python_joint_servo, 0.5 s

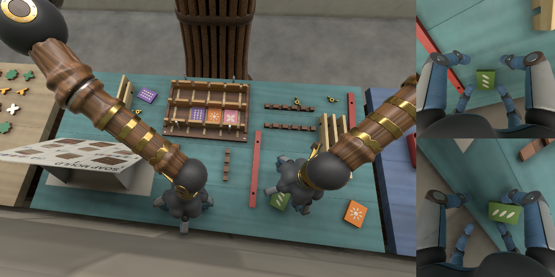R joints 7 80 -120 65 72 -63 -28, 804 -17 856, 25 -19 -95, -13 97 -22, 95, tips 0 -57 178, 58 0 178, 0 57 179, -57 0 179. L joints 48 83 -119 88 83 -60 -23, 697 328 869, 0 0 -100, -40 92 0, 95, tips 0 57 179, 58 -1 178, 0 -57 179, -57 0 179. Torso joints 461. Base. Camera 804 115 1604, -32 -9 -94, -11 99 -6
right.servo_j([0.117, 1.393, -2.087, 1.143, 1.259, -1.095, -0.490])
right.gripper.move(0.095)
right.move_thumb(0.000, -0.057, 0.178)
right.move_index(0.058, 0.000, 0.178)
right.move_middle(0.000, 0.057, 0.179)
right.move_ring(-0.057, 0.000, 0.179)
left.servo_j([0.832, 1.446, -2.084, 1.528, 1.447, -1.054, -0.399])
left.gripper.move(0.095)
left.move_thumb(0.000, 0.057, 0.179)
left.move_index(0.058, -0.001, 0.178)
left.move_middle(0.000, -0.057, 0.179)
left.move_ring(-0.057, 0.000, 0.179)
torso.move(0.461)
base.move(0.000, 0.000, 0.000)

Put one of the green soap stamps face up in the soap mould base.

right.servo_j([0.114, 1.384, -2.088, 1.133, 1.252, -1.088, -0.489])
right.gripper.move(0.089)
right.move_thumb(0.000, -0.052, 0.178)
right.move_index(0.053, 0.000, 0.178)
right.move_middle(0.000, 0.052, 0.179)
right.move_ring(-0.051, 0.000, 0.178)
left.gripper.move(0.094)
left.move_thumb(0.000, 0.057, 0.178)
left.move_middle(0.000, -0.058, 0.179)
left.move_ring(-0.056, 0.000, 0.178)
